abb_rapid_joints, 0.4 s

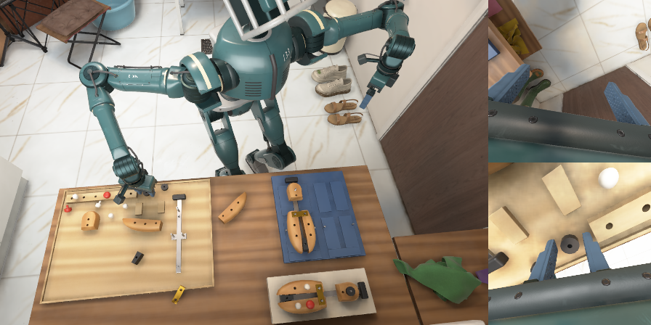R joints 86 127 -106 121 -98 73 37, 160 -533 784, -1 0 -100, -67 -74 1, 38. L joints 106 80 -83 128 -73 106 -107, 318 322 981, -1 0 -100, -39 92 0, 110. Torso joints 303. Base. Camera 666 -434 1756, -39 25 -89, 51 86 2
T_ROB_R: MoveAbsJ [85.9,127.0,-105.7,121.2,-98.0,73.0,37.3], vmax, fine, tool0;
T_ROB_R: g_MoveTo 38.1;
T_ROB_L: MoveAbsJ [105.9,79.8,-83.0,127.6,-73.1,106.1,-106.6], vmax, fine, tool0;
T_ROB_L: g_MoveTo 110.0;
Set_torso [302.8];
Set_base [0.0,0.0,0.0];

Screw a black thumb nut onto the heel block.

T_ROB_R: MoveAbsJ [85.9,127.0,-105.8,121.2,-98.1,72.9,37.9], vmax, fine, tool0;
T_ROB_R: g_MoveTo 0.1;
Set_base [-0.1,-0.2,0.0];
